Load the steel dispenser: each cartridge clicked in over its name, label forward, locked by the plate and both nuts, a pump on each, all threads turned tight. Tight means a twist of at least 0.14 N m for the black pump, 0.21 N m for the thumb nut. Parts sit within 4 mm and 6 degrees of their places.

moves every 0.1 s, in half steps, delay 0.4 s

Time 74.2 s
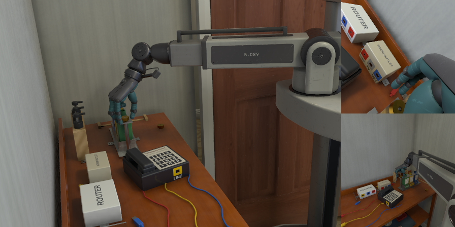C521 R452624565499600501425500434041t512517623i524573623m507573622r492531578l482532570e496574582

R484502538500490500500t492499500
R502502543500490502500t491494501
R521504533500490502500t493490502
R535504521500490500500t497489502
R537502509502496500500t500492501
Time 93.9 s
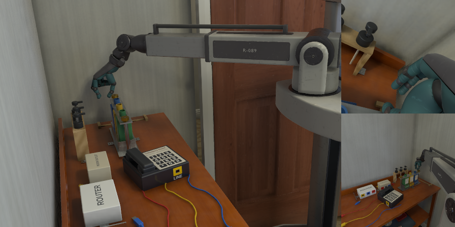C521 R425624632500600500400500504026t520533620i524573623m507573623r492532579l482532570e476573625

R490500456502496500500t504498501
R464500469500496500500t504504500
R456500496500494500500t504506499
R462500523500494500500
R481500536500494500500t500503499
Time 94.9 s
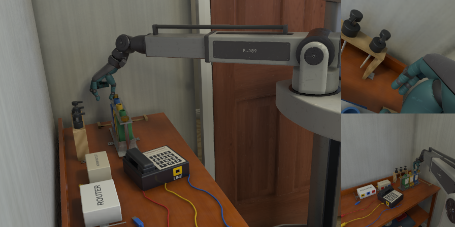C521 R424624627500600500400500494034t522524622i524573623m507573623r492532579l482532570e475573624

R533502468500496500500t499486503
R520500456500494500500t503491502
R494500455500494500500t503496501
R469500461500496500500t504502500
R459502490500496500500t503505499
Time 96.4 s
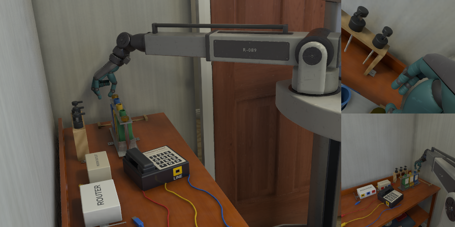C521 R426624632500600500402500480026t515532619i524573623m507573623r492532579l482532570e475573631

R503500496t504503500
Rt503505499
hold
R499500496
R500500486
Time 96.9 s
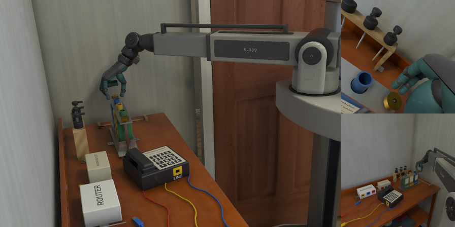C521 R434624630500600500403500477041t511517623i524573623m507573623r492532579l482532570e483574629

R497500475500498500500t501500500
R483500465500496500500
R469500461500492500500
R460500484500492500500
R460500514500492500500
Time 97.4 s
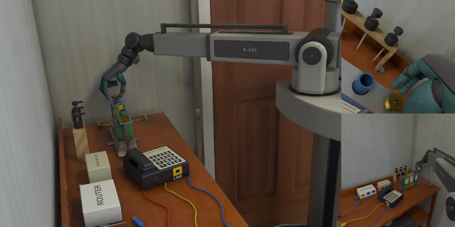C521 R434624629500600500403500477036t514522622i524573623m507573623r492532579l482532570e483574628

R472500528500492500500
R487502535500490500500t495500500
R505502537500490500500t492498501
R517504535502492502500t490493502
R532504519500490502500t491488503
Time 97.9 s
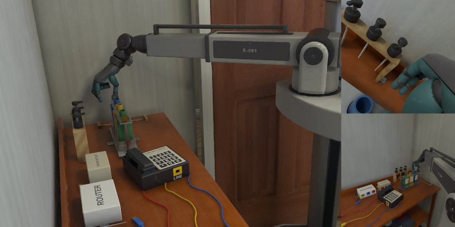C521 R426624624500600500404500471037t519522622i524573623m507573623r492532579l482532570e474573626

R541504498500490500500t495486502
R539502479500492500500t499487502
R529500464500492500500t502492501
R507500454500490498500t504501500
R480500455500490498500t504505499
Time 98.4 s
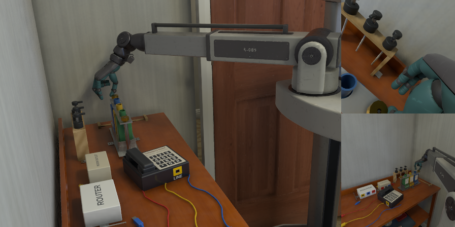C521 R427624631500600500407500463030t512529621i524573623m507573623r492532579l482532570e475573634

R463500478500492500500
R457500504500492500500
R466500523500492500500
R479500533500492500500t496502500
R497502538500490500500t492498501
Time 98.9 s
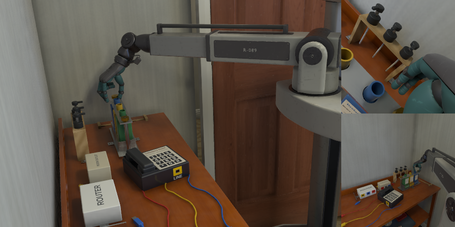C521 R432625622500600500410500455039t513519622i524573623m507573623r492532579l482532570e478574628

R511504536500490500500t491493501
R527504524500490500500t492489502
R539502508500492500500t496486502
R544502488500492500500t499488502
R538500471500492500500t503492501
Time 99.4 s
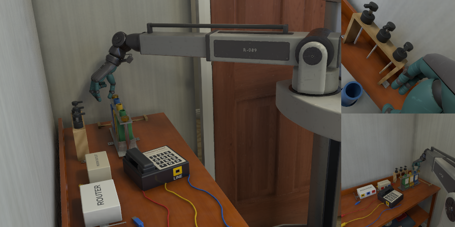C521 R425624627500600500414500448027t519531620i524573623m507573623r492532579l482532570e469573634

R516500458500492500500t504499500
R489500452500490500500t504504500
R468500471500490500500
R456500498500492500500
R461500517498492500500
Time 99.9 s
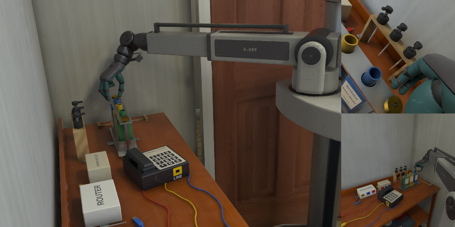C521 R434625627500600500419500442041t511518622i524573623m507573623r492532579l482532570e477574635

R474500529500492500500t494502499
R489502537500490500500t490499500
R503504537500490500500t490494501
R522504529500492500500t492489502
R536504517500492500500t496487502
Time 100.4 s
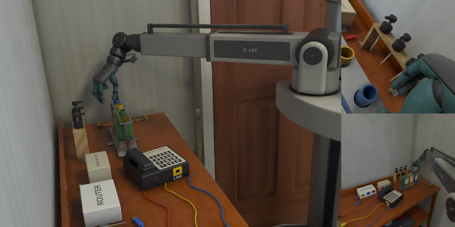C521 R427624622500600500424500435034t523524622i524573623m507573623r492532579l482532570e469574633

R537502507502496502500t499488502
R530500500503500505500t504499501i500497500m500498500
R516500498504500503500t504502500i500494500m500495500
Rt504503500m500495500
Ri500494500m500495500
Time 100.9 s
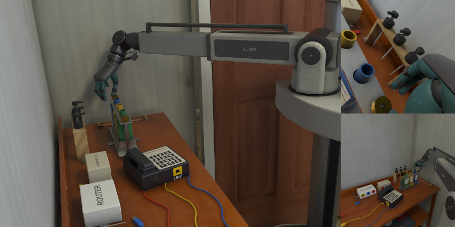C521 R430625629500600500430500429034t509524621i524573623m507573623r492532579l482532570e469574640

Ri500494500m500495500
Ri500494500m500495500
Ri500494499m500495500
Ri500499500m500495500
R500500500t501503500i500498500m500499500
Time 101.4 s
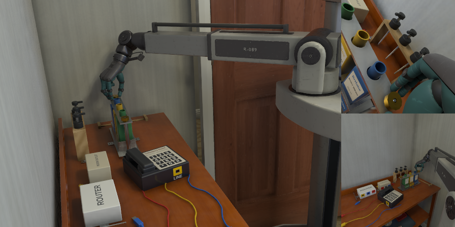C521 R434625630498600502430500429031t514522622i524567623m507568623r492532579l482532570e474574640

Rt501510498i499495499m499496498r500499498l501500499
R500500500500502500500t502519495i498490498m499492496r500499496l501499496
R500500500500514500500t502524491i498486496m499488494
R500500500498532498500t502520493i498488497r500499496l501499496
R500500500498554498500t502521493i498486496m500488495r500499496l502499496
R498500500498568498500r500499496
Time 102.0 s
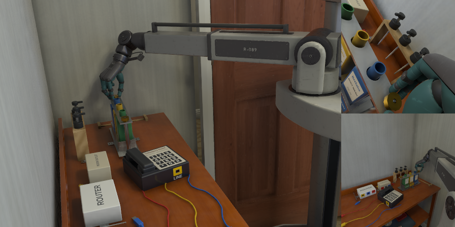C521 R434625630498600502430500429023t515525622i524563623m507563623r492532578l482532570e474574640

R500500500498574500500r500499496l501500496
R500500500500576500500r500499496l501499496
R500500500500576500500
R500500500502578500500t506521493r500499496l500500497
R500500500502576500500
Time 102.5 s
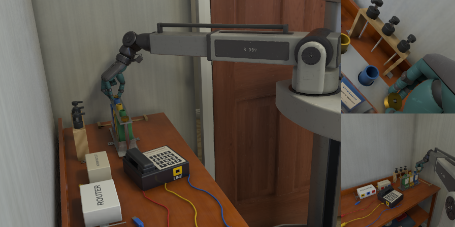C521 R434625630500600501409500460019t514528621i525561623m507562623r492530573l484531564e480574633

R500500500502574500500t507521493r500499496
R500500498502576498500m498487495r500500496l500501499
R500500498502574498500
R500500500502556500500t509521493i496487496
R500500500500536500500
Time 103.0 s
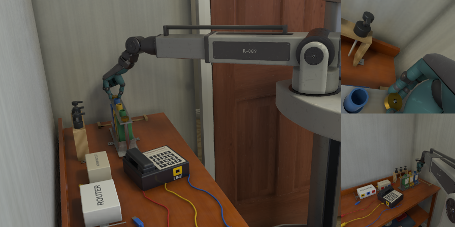C521 R434625630500600500405500530019t512528621i525560622m507562623r492529568l484530558e485574616

R500500500500528500500t512521492i496487496m500488495r500500498
R500500500500492500500
Rt514521492i496486496m500490495
hold
hold
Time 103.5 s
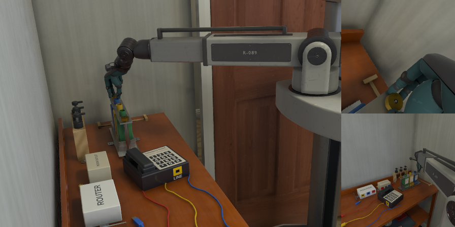C521 R434625630499600500436499577018t510529621i525560622m505561623r492529565l483531557e479574604

hold
R499500496502510500500t512524491i498484495m500490496
R499500494502520498500t512526490i497483495
R497500493500528498500t513526489m500489495
R497500493500538500500i496483494m500488494
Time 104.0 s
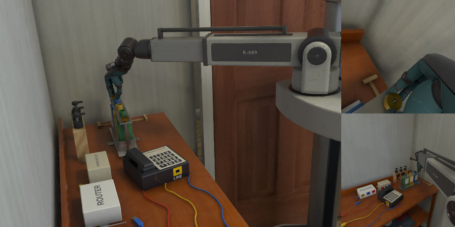C521 R434625630499600500433499574018t512528621i523561623m505560622r492529564l483531557e480574605

R499500496500542500500
R499500496500542500500
R497500495500544500500
R497500493500542498500t516526489m498486493
R497500495500534498500
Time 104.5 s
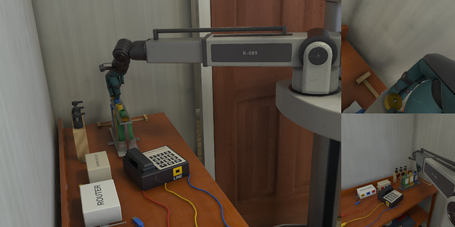C521 R434625630499600501452499588018t511529621i523561623m507561623r492529564l483531557e476574602

R499500496500526500500t519525489m498484493
R499500496500516500500
hold
hold
R498500498500500500500
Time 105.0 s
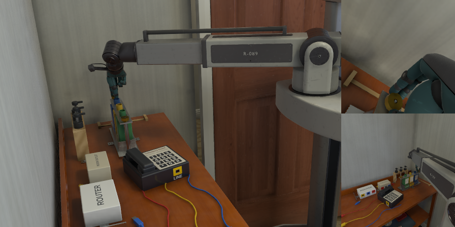C521 R434625630500600501484499599018t509529621i523561622m506562623r492529564l483531557e467574598

hold
R498500498
hold
R498500498500500500500
hold
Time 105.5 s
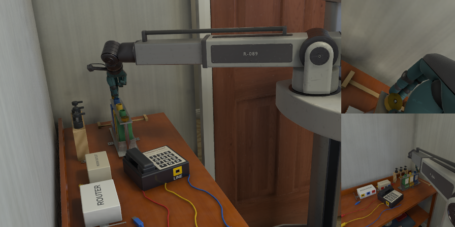C521 R434625630499600501487499599018t509528621i523560622m506561623r492529564l483531557e466574598

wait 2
Rt515526490m499486494
R499500496498498500500t509512497i499492498m499493497r500500499
R497500495498490500500t501500500i500501500m500501500r500499500
R497500495500490498500t500499500r499500500
R499500496t501499500r500500499
Rt501499500i499500500m500500499r500501500
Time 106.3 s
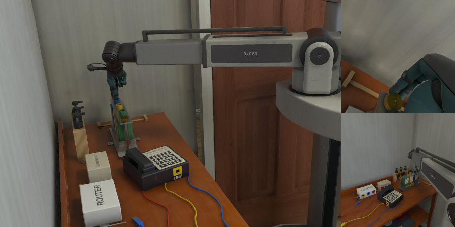C521 R434625630499600501486499599018t509528621i523560622m506561623r492529564l483531557e467574598

R498498498t501498500i500501500m500500499
R498490498t501494500i500505500m500505499r500500501l500500501
R500476498t503493500i500510499m500510499r499501506l500499505
R500458498t504496501i500509500m500510500r499501507l499500509
R500448500t504499501i500505500m500505500r499501505l500500505
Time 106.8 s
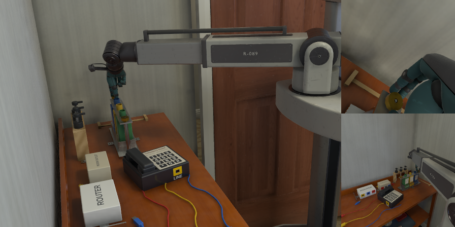C521 R434625630500600501480499598023t509527621i523564623m506564623r492529565l483531557e467574598

R500456500t503501501r500501503l500502508
R500470500m500499500r500501503
R498484500r500501503l500501506
Rt501501500r500501503
Rr500501502
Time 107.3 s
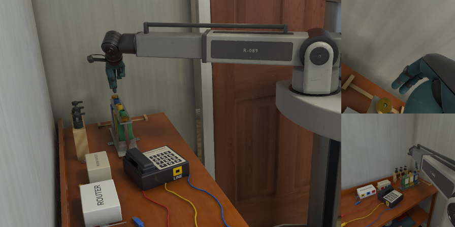C521 R434615630500600501480499598038t513521622i523573623m506574623r492530572l482531564e468567598

Rl500501502
hold
Rt500497501i499505501m500496499
Rt500487502i498515500m499485493
Rt500476501i496524498m499475482
Rt500473499i495525495m500472473
Rt500479498i494517496m500479476
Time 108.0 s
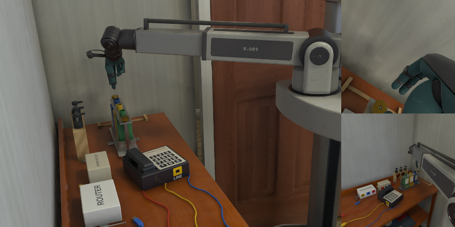C521 R434612630500600501480499598036t515522622i523573623m506574623r492532578l482532570e467563598

Ri496508497m500489486
Rm501494492
Rm501497493
R498500498t500501500i499499501
R493500493500496500500t500505500i499496502m500499497
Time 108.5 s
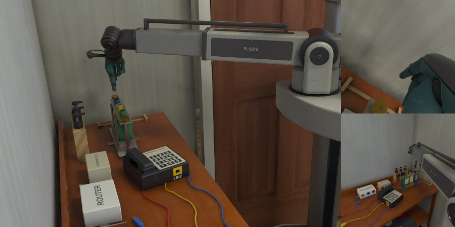C521 R434612630500600501480499598064t515493623i517602619m506541595r492532578l482533570e467563598

R485500490500492500500t500509500i499493502
R478500485500490500500t501511500i500491503
R471500478500488500500t500511500i500490503
R460502470500486500500t500511500i500491502
R452502465500484502500t500511500i500491502
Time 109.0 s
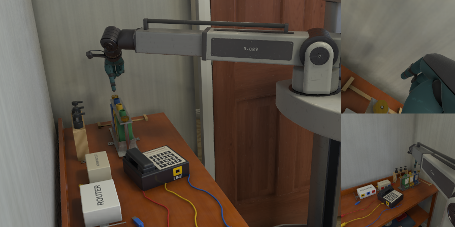C521 R433612629500600501478499598061t515493622i515601619m506537587r492532578l482533570e467563597

R445500460500482502500t500509500i500491501
R440500455500482500500t500507500i500489501
R438502455500482500500t500505500i500489500
R440502455500480500500t500504500i500490500
R443500460500482500500t500505500
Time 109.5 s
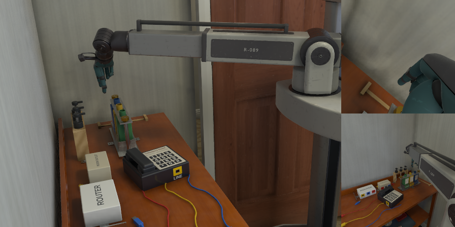C521 R423613621500600501465499594037t515509622i515587623m506536587r492532578l482533570e462564593

R449500464498484502500t500506500
R460500468498484502500t500498500i500496500
R469500475500486500500t501506498i501488498m500499498r500499498l501499498
R476500482500490500500t500498500i499500500m500500499r500499500l501500500
R484500488500492502500t500503500m500501500l500500501
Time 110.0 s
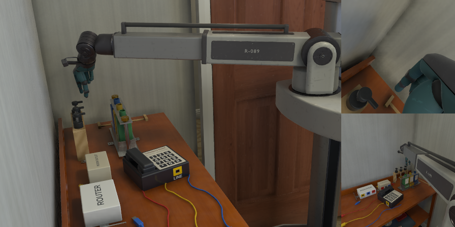C521 R406613609500600501450499586022t515518622i516573623m506536587r492532578l482533570e450564585

Rt500502500i500503500m500500501
R498500498500498500500i500503500m500500501
R498500500
hold
R500502500t500501500i499500500
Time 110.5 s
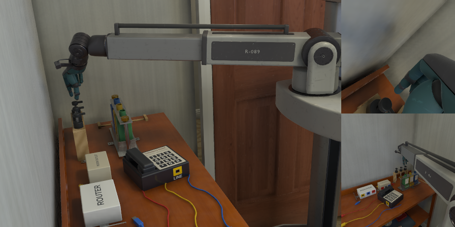C521 R400613604500600501441499580019t515520622i515570623m506536586r492531578l482532570e444564582

R500514500t500504501i500496500
R500526502
R500530502t499504500i500495499
R500528500t499505500i500494500
R500518500t499505500
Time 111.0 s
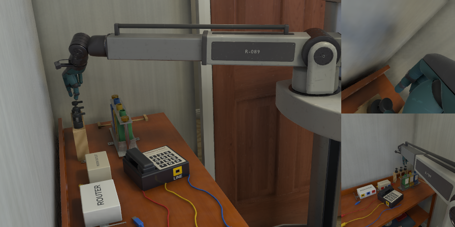C521 R399614604500600501440499580016t515523622i515571623m506536587r492531578l482532571e444564582

Rt500505500i500499500
Rt501503499i500501500
Rt501507497i501494499m500499497r500500497l501500498
Rt502512495i502487497m500498496r500499496l502499496
Rt501513495i502485496m500498496r500499496
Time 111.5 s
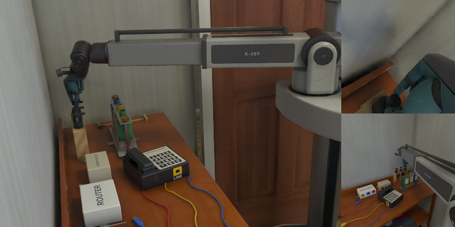C521 R400620604500600501440499580007t515529622i515564623m506536587r492531578l482532571e444570582

Rt501514496i502485497m500498496r500499496l502499496
Rm501498496r500499496l502499496
R498498498m501498496r500499496
R498486498m500499496r500499496l501499496
R500470500t502516495i502488497m500499496r500499496l501499496
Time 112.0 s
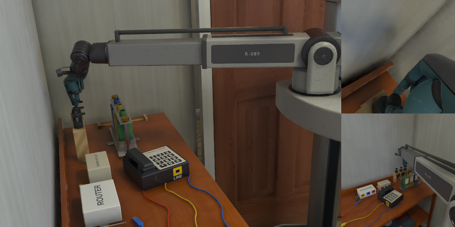C521 R400620604500600501440499580004t515531621i516564622m506535584r492530575l483531567e444570582

R500448500m500499496r500499496
R500428500m500499496r500499496l500500498
R500416500m500499496r500499496
R500418500
R500420500m500500497r500500497l500501499
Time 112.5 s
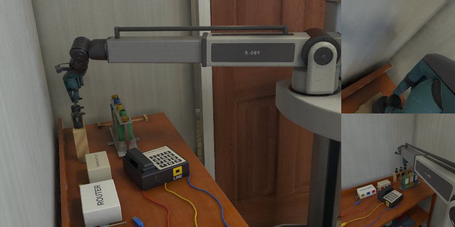C521 R399617604500600501440499580003t515530622i516562622m507532578r492529570l484530561e444567582

R504424501
R523430505500498500500
R549438513m500501498r499501498l501501499
R577446523500496500500
R599454530502496500500
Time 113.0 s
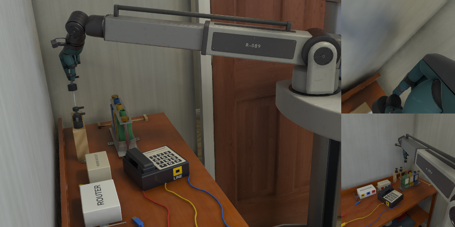C521 R400593604500600501440499580002t515530622i516562622m507531572r492528566l483530558e444548582

R609468532502496498500
R607484529502496498500
R589504525
R566518520500498498500
R533528509
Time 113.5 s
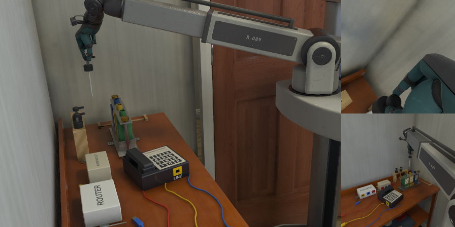C521 R416578609499600501438498579003t515530622i516562622m507532570r492529565l483531556e461534586

R510528503
R500518500
R498506500
hold
hold
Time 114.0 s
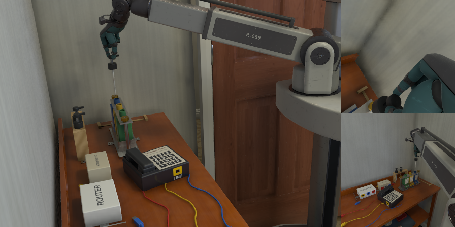C521 R438581616500600502436498577003t515530622i516562622m507532570r492529565l483531556e482536591

R498514500498500498500
R496532501496500497500
R496556501
R498574500
R500584500
R498584500
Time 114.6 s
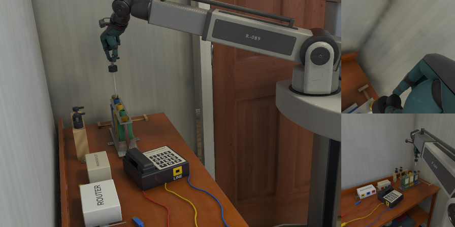C521 R438583616501600502436499577003t515530622i516562622m507532570r492529565l483531556e482539591

R498566500
R498542498
R500520498
Rt503516494r500500498
hold
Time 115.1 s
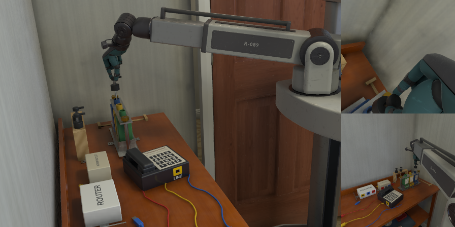C521 R437603616501600500436500577003t515530622i516562622m507532570r492529565l483531556e482556592

hold
R498502500
R498506500
R498510500
R498510500
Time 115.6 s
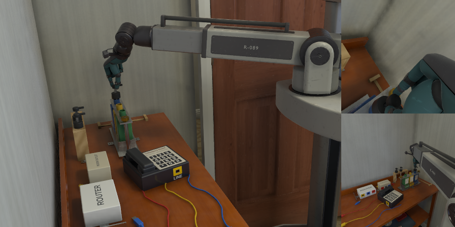C521 R437609616501600500436500577003t515530622i516562622m507532570r492529564l483531556e482561592

R498510500
R500510500
R500510500
R498510500
R498510498
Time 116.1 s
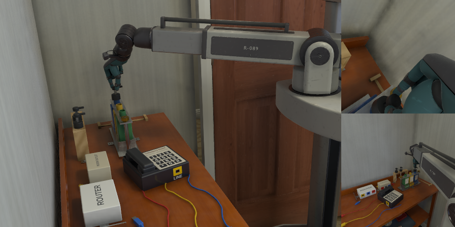C521 R437611616501600500436500577003t516530622i516562622m507532570r492529564l483531556e482562592

R498510498
R498500500
hold
hold
hold
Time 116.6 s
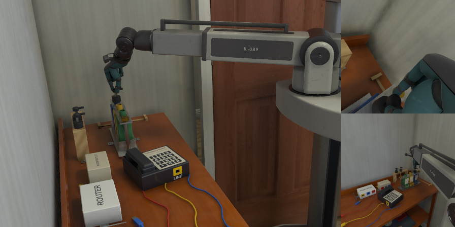C521 R437613616501600500436500577003t516530622i516562622m507532570r492529564l483531556e482564592

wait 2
R498500498500534500500
R498500498500570498500t501512497i501491498l500500501
R498500500500582498500t501504499i500497499r500500499l500500501
R498500500502576500500t501500500i500501500r500500501l501500500
R498500498502548500500t502499500r500500501l501500500
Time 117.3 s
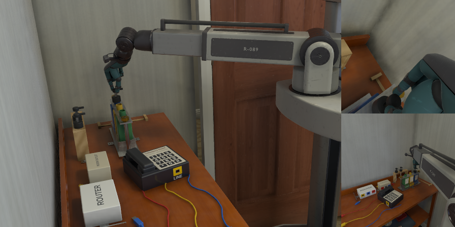C521 R437613616501600500439500579003t516530622i516562622m507532570r492529564l483531556e482564592

R503500496500514498500i500501500r500500499
R520500491500490500500t501499500i500501500r500500499
R535500483502476502500t500497500i499502500
R538498475502472502500t499493500i499507500m500500504r500500503l500499503
R531500470500472500500t499491500i499510500m500501507r500499505l499500508
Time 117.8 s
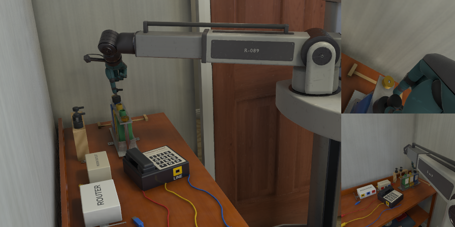C521 R437613616500600500492500600005t515528622i516564623m507532570r492529565l483531556e468564586

R515502468500474500500i500510500m500502512r499502509l499500507
R503502466500474500500t500497500r499502507l499502510
R490500468498474500500m499502506r499501504
R479500475498472500500i500497500m499502504r500501503l500502506
R470502486500472500500i501496500r500501503
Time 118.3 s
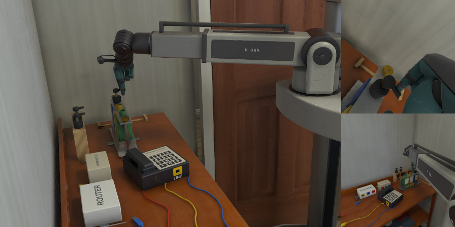C521 R445613611500600501473499596015t515523622i515573623m507533573r492528567l483530559e481564582

R466502499500474500500i501497500m500501503
R468502512500474500500i501498500m500501503r500501502
R472500524500474502500l500500501
R483500532500484502500i501500500
R491500535i500502500
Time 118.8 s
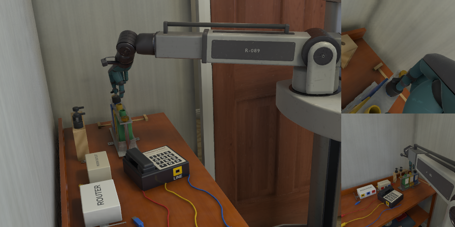C521 R441613604500600501448499585021t515520622i514576623m506535584r492531577l482532569e484565579

R503502535
R514502532500500500500i499504500
R525502524
R532500515i499504500
R534500503
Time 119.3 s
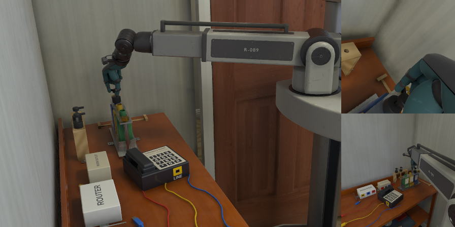C521 R436613612499600500436499577020t515520622i516573623m506536586r492532578l481532570e482565588

R534502491
R527502478
R519500468i499498500
R507500465i499496500
R495502463i500494500
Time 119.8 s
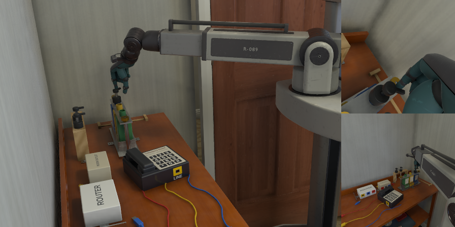C521 R444614616499600500436499577023t515520622i515578623m506536587r492532578l481532570e489565592

R480502467i501493500
R469500473
R464502485i501496500
R462502497i501498501
R466502511i501500501
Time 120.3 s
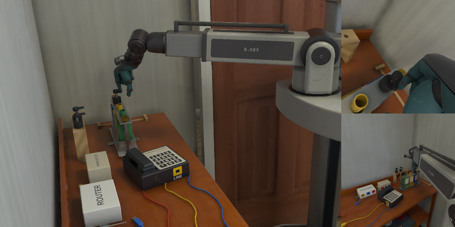C521 R447614608499600501436499577022t515520622i514577623m506536586r492532578l481532570e493565585

R471500522i500502501
R479500531i500504500
R491500535i500505500
R505502535i499506500
R518502531i499506500
